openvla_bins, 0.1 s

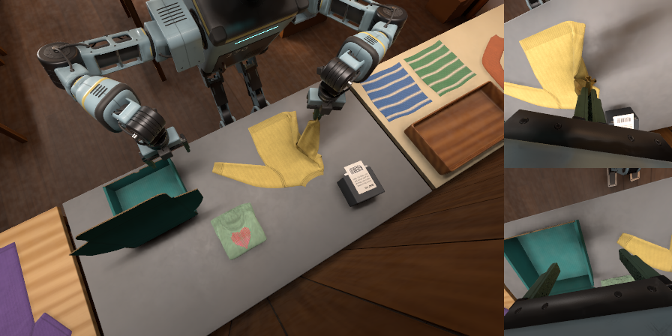R -268 -38 814, -2 34 94, 87 -45 18, 110. L 232 -185 879, -2 35 94, 100 6 0, 3. Base. Camera 956, 2 -34 -94

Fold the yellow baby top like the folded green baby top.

128 128 128 128 128 128 255 136 120 133 128 129 132 0 128 128 128
